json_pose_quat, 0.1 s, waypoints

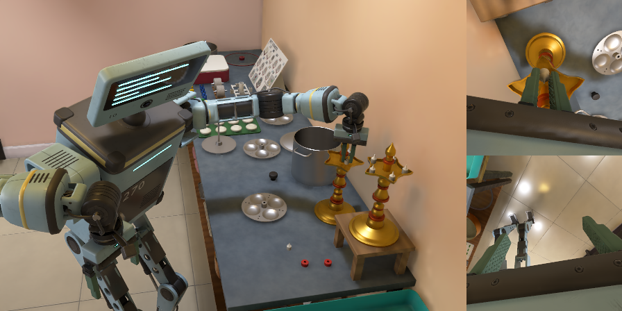R 373 -374 383, 0 0 -100, 0 -100 0, 110. L 590 516 293, 0 0 -100, -97 -26 0, 16. Base. Camera 994 -837 1169, -46 71 -54, 84 55 0
{"right": {"position": [0.373, -0.374, 0.383], "rotation": [0.000, -1.000, 0.000, -0.001], "gripper": 0.110}, "left": {"position": [0.590, 0.516, 0.293], "rotation": [0.002, -0.794, 0.608, -0.002], "gripper": 0.016}, "base": [0.000, 0.000, 0.000]}

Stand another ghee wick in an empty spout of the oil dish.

{"right": {"position": [0.373, -0.374, 0.382], "rotation": [0.000, -1.000, 0.000, 0.000]}, "left": {"position": [0.588, 0.518, 0.274], "rotation": [0.006, -0.795, 0.607, -0.003], "gripper": 0.014}}
